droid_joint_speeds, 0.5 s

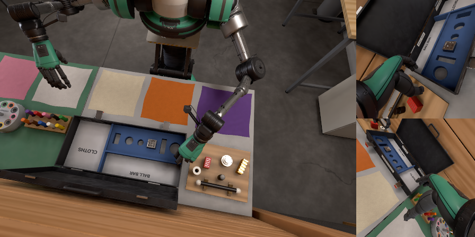R joints 5 72 32 119 88 -87 -2, 423 -370 1060, 0 0 -100, 91 42 0, 96, tips 15 -12 123, 21 106 124, 4 106 125, -13 107 122, -28 104 102. L joints 66 36 -48 83 61 -67 -5, 637 156 920, 5 2 -100, -80 60 -3, 57, tips 15 -11 124, 24 -83 125, 7 -83 125, -10 -40 66, -21 -39 59. Torso joints 234. Base. Camera 774 134 1687, -35 -4 -94, -16 99 1

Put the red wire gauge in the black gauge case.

[0.00, 0.00, 0.00, 0.00, 0.00, 0.00, 0.00, 0.00, 0.000, 0.000, 0.000, 0.000, 0.000, 0.000, 0.000, 0.000, 0.000, 0.000, 0.000, 0.000, 0.000, 0.000, 0.000, -0.03, 0.09, 0.04, 0.03, -0.29, -0.07, 0.58, 0.38, 0.000, 0.002, 0.000, 0.000, -0.002, 0.000, 0.000, -0.002, 0.000, 0.000, 0.000, 0.000, 0.000, 0.000, 0.000, 0.000, 0.000, 0.000, 0.000]
